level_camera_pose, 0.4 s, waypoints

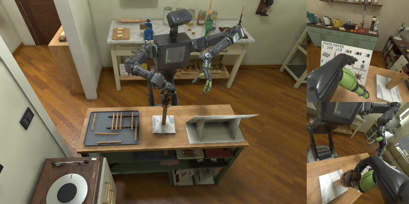R 104 844 871, 0 100 -1, 73 0 68, 30, tips 15 23 124, 24 67 125, 6 68 125, -10 40 65, -21 39 59. L 340 858 982, -54 76 -36, -54 1 84, 96, tips 15 12 123, 21 -106 124, 4 -106 125, -13 -107 122, -28 -104 102. Base. Camera 1999, 2 72 69, 100 -2 0
R526711468500600499573500568030t500500500i500500500m500500500r500500500l500500500 L585715495446576464446501584096t500500500i500500500m500500500r500500500l500500500 B500500500

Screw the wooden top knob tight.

R526711468500600500586500551013t503533489i498484495m500484494r500500496l501500496
